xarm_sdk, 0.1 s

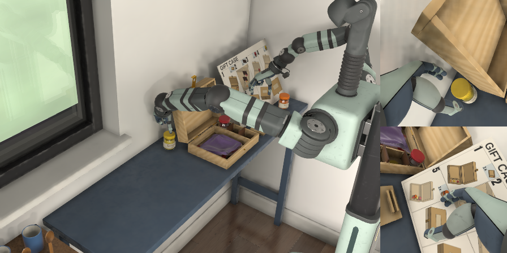R 512 -307 133, -2 1 -100, 86 50 -1, 63, tips 12 2 104, 20 77 105, 5 77 105, -9 34 55. L 679 149 110, -11 -18 -98, -88 47 2, 62, tips 12 -2 104, 20 -76 105, 5 -77 105, -9 -34 55. Base. Camera -331 1379 1119, 50 -68 -54, -80 -60 2
right.set_servo_cartesian([511.6, -307.3, 133.4, -179.2, -1.3, 120.3])
right.set_gripper_position(661)
right.move_thumb(12.1, 1.6, 104.5)
right.move_index(20.3, 77.2, 105.3)
right.move_middle(4.8, 76.5, 104.8)
right.move_ring(-8.8, 34.3, 54.9)
left.set_servo_cartesian([679.0, 149.2, 110.0, 179.0, -12.1, -118.0])
left.set_gripper_position(653)
left.move_thumb(12.3, -2.1, 104.2)
left.move_index(19.6, -76.2, 105.3)
left.move_middle(5.3, -77.0, 105.0)
left.move_ring(-8.6, -33.9, 55.4)
base.move(0.0, 0.0, 0.0)

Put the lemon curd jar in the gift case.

right.set_servo_cartesian([497.8, -357.2, 133.2, -179.8, -0.9, 114.8])
right.set_gripper_position(660)
right.move_thumb(12.2, 0.8, 104.4)
right.move_index(20.3, 77.0, 105.3)
right.move_middle(4.8, 76.3, 104.8)
right.move_ring(-8.8, 34.3, 55.0)
left.set_servo_cartesian([683.0, 138.9, 105.3, 179.2, -11.7, -117.5])
left.set_gripper_position(651)
left.move_thumb(12.4, -2.6, 104.2)
left.move_index(19.6, -75.4, 105.3)
left.move_middle(5.3, -76.8, 105.0)
left.move_ring(-8.5, -33.9, 55.5)
base.move(0.0, -0.2, 0.0)
